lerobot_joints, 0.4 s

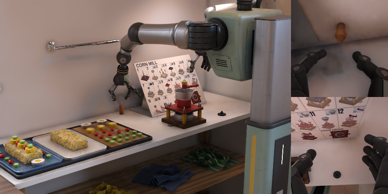R joints 114 51 -118 106 -68 0 -126, 577 -298 215, 25 0 -97, 0 -100 0, 91, tips 0 -55 145, 23 54 147, 0 54 147, -23 54 147. L joints 89 9 -116 46 -55 10 28, 749 119 88, 26 -8 -96, 28 96 -1, 49, tips 0 35 145, 23 -102 129, 0 -33 147, -23 -102 129. Torso joints 757. Base. Camera -1203 1620 748, 73 -63 -26, -65 -76 0
{"right_j1.pos": 113.8, "right_j2.pos": 51.1, "right_j3.pos": -118.3, "right_j4.pos": 106.4, "right_j5.pos": -68.2, "right_j6.pos": -0.2, "right_j7.pos": -126.3, "right_grip.pos": 73, "right_thumb_x.pos": 0.0, "right_thumb_y.pos": -55.4, "right_thumb_z.pos": 144.9, "right_index_x.pos": 23.0, "right_index_y.pos": 53.8, "right_index_z.pos": 146.6, "right_middle_x.pos": 0.0, "right_middle_y.pos": 53.8, "right_middle_z.pos": 146.7, "right_ring_x.pos": -23.0, "right_ring_y.pos": 53.6, "right_ring_z.pos": 146.8, "left_j1.pos": 88.9, "left_j2.pos": 9.0, "left_j3.pos": -116.2, "left_j4.pos": 46.2, "left_j5.pos": -54.6, "left_j6.pos": 10.5, "left_j7.pos": 27.8, "left_grip.pos": 39, "left_thumb_x.pos": 0.0, "left_thumb_y.pos": 34.6, "left_thumb_z.pos": 145.1, "left_index_x.pos": 23.0, "left_index_y.pos": -102.5, "left_index_z.pos": 129.0, "left_middle_x.pos": 0.0, "left_middle_y.pos": -32.6, "left_middle_z.pos": 146.9, "left_ring_x.pos": -23.0, "left_ring_y.pos": -102.3, "left_ring_z.pos": 129.5, "t1.pos": 756.5, "forward.pos": 0.0, "left.pos": 0.0, "turn_left.pos": 0.0}

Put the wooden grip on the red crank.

{"right_j1.pos": 113.8, "right_j2.pos": 51.1, "right_j3.pos": -118.3, "right_j4.pos": 106.4, "right_j5.pos": -68.2, "right_j6.pos": -0.2, "right_j7.pos": -126.2, "right_grip.pos": 73, "right_thumb_x.pos": 0.0, "right_thumb_y.pos": -54.9, "right_thumb_z.pos": 144.9, "right_index_x.pos": 23.0, "right_index_y.pos": 54.1, "right_index_z.pos": 146.6, "right_middle_x.pos": 0.0, "right_middle_y.pos": 54.9, "right_middle_z.pos": 146.6, "right_ring_x.pos": -23.0, "right_ring_y.pos": 54.0, "right_ring_z.pos": 146.8, "left_j1.pos": 88.0, "left_j2.pos": 11.0, "left_j3.pos": -115.5, "left_j4.pos": 49.8, "left_j5.pos": -53.8, "left_j6.pos": 8.0, "left_j7.pos": 28.6, "left_grip.pos": 33, "left_thumb_x.pos": 0.0, "left_thumb_y.pos": 30.1, "left_thumb_z.pos": 145.1, "left_index_x.pos": 23.0, "left_index_y.pos": -102.8, "left_index_z.pos": 128.8, "left_middle_x.pos": 0.0, "left_middle_y.pos": -28.1, "left_middle_z.pos": 146.9, "left_ring_x.pos": -23.0, "left_ring_y.pos": -102.2, "left_ring_z.pos": 128.9, "t1.pos": 756.5, "forward.pos": 0.0, "left.pos": 0.0, "turn_left.pos": 0.0}
